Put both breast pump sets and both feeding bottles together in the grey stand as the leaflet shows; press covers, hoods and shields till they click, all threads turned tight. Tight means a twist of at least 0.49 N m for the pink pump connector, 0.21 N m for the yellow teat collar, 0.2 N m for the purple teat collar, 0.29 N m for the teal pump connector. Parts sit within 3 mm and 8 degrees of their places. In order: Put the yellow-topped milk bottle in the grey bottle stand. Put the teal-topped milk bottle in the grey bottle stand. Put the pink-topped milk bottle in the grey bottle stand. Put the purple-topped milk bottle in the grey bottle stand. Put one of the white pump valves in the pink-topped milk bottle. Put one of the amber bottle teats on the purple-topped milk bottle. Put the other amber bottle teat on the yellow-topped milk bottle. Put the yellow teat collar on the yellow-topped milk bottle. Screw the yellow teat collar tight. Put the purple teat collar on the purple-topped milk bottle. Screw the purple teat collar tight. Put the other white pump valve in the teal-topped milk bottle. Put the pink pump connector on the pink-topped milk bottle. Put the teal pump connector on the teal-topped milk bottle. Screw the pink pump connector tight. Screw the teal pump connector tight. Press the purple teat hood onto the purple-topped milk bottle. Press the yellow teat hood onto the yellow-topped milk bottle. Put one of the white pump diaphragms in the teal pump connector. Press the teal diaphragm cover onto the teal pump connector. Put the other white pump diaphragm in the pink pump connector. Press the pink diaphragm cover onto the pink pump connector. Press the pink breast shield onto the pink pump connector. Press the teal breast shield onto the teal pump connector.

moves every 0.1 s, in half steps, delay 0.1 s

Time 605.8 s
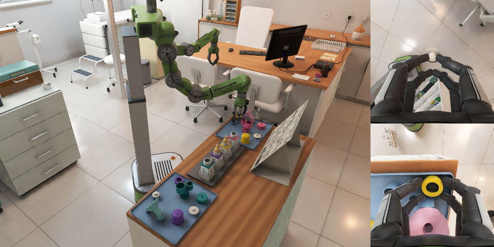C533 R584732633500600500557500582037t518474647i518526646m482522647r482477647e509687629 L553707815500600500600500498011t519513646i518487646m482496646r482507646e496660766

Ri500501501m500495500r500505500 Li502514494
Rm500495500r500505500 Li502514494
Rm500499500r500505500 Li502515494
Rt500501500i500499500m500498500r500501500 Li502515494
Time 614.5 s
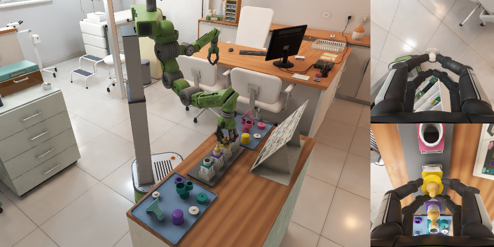C533 R547706530500600499575500434032t518477645i518525645m482511645r482491644e502670586 L553706815500600500600500498011t519513646i518487646m482496646r482507646e496660766

R497500505500596498500i504454471m504465477r505529482 Li502515494
R497500505500576498500i504454471m504465477r505529482 Li502515494
R497500503500550498500i504454471m504465477r505529482 Li502515494
R500500502500526500500i504454471m504466477r505529482 Li502515494
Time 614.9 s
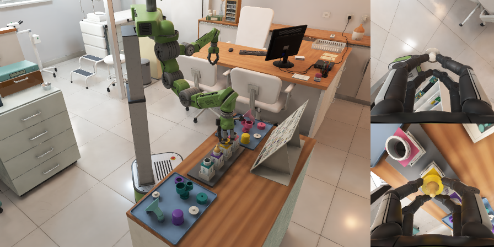C533 R546706531500600500521500402032t518477645i518525645m482511645r482491644e501671587 L553706815500600500600500498011t519513646i518487646m482496646r482507646e496660766

R500500502500510500500i504454471m504466477r505529482 Li502515494
Ri504454471m504466477r505529482 Li502515494
Ri504454471m504466478r505529483 Li502515494
Ri504454471m504466478r505529483 Li502515494
Rt499518493i503473489m503481491r503516493 Li502515494
Rt500499500i500499500m500499500r500501500 Li502515494
Ri500501500m500501500r500499500 Li502515494
Rt500499500i500501500m500501500r500499500 Li502515494
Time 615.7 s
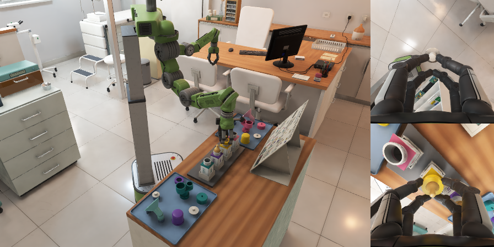C533 R546706531500600500513500401034t518476645i518525646m482511645r482491645e501671587 L553706815500600500600500498011t519513646i518487646m482496646r482507646e496660766

Rt500499500i500501500m500501499r500499499 Li502515494
Rt500498500i500501500m500502500r500498500 Li502515494
Rt500493500i500504500m500511500r500488500 Li502515494
Rt500493501i500505501m500518501r500480502 Li502515494
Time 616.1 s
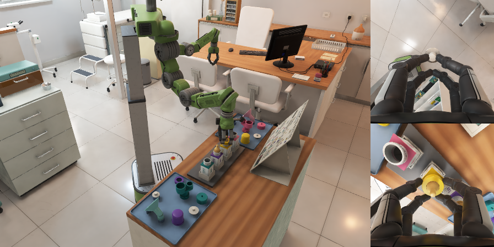C533 R546706531500600500514500401039t519474646i518528646m482514645r482489644e501671587 L553706815500600500600500498011t519513646i518487646m482496646r482507646e496660766

Rt500496501i500505501r500479502 Li502515494
Rt500500501i500501500m500508501r500490501 Li502515494
R496496499500490500500t500503501i500498500m500501501 Li502515494
R498496500500474500500t500503500i500496500r500502500 Li502515494
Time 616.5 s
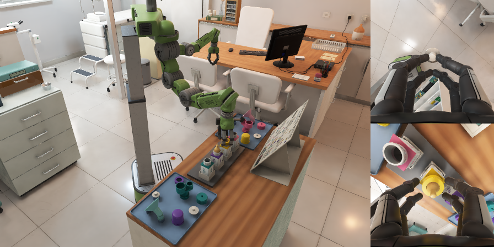C533 R546706531500600500514500401049t519468647i518533647m482530646r482469646e501671587 L554706815500600500600500498011t519513646i518487646m482496646r482507646e496660766

R500496502500448500500m500499500 Li502515494
R500494500500416500500 Li502515494
R502496500502396500500 Li502515494
R502496500502390500500 Li502515494
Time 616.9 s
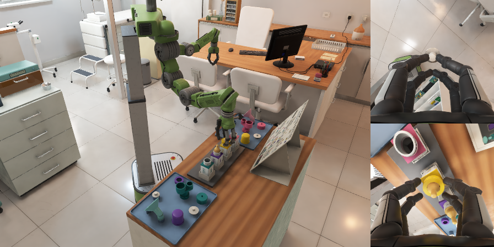C533 R547705531500600500549500413043t519471647i518530647m482529647r482471646e501670587 L553706815500600500600500498011t519513646i518487646m482496646r482507646e496660766

R501498502500388500500 Li502515494
R501498502500386500500 Li502515494
R502498500500386500500 Li502515494
R500496500500386500500 Li502515494
